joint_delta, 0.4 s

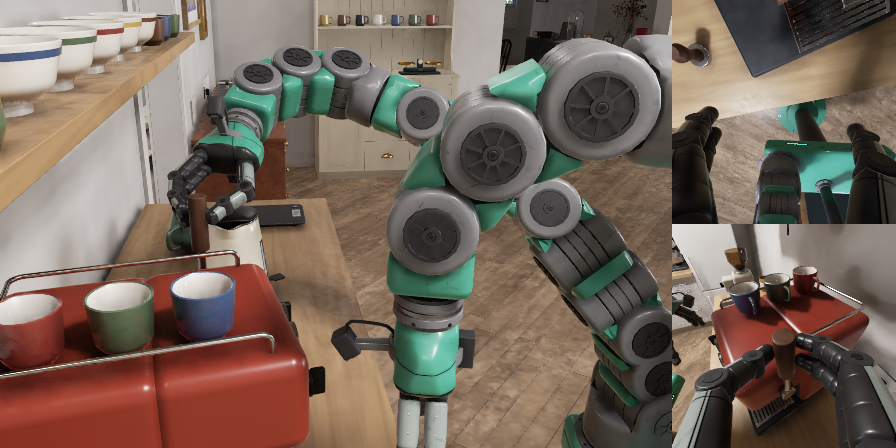R joints -15 13 14 7 45 34 15, 690 11 408, 7 90 -43, 100 -7 0, 19, tips 0 -18 146, 12 18 147, -12 18 147. L joints -2 -2 1 23 -3 31 92, 414 214 251, 0 0 -100, 0 -100 0, 126, tips 0 75 145, 12 -74 147, -12 -74 147. Camera 424 697 666, 13 -92 -36, -99 -14 0

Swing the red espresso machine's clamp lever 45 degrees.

R498478514533478474402482t500527486i500480492m500480492
